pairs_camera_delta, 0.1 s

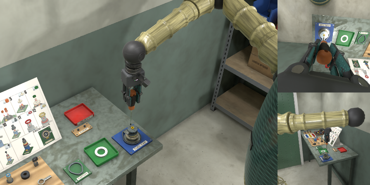R -30 23 1454, -5 75 66, -87 29 -40, 30. Camera 1201, 4 -76 -64

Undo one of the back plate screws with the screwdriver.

position x=+0 y=+0 z=+0 rotation rx=-1.1 ry=+19.1 rz=+16.1 grip=-9
